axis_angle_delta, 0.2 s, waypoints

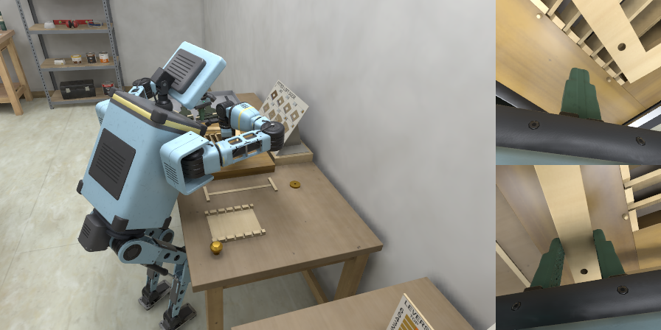R 419 -53 919, -1 -1 -100, 62 79 -1, 35. L 524 256 946, 0 -1 -100, -100 0 0, 0. Base. Camera -518 -1055 1712, 62 56 -54, 69 -72 4

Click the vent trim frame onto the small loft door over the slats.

right position: 1.0 2.1 -0.7; rotation: 0.09 -0.04 1.00 7.5; gripper: 2.5
left position: 0.0 0.0 0.0
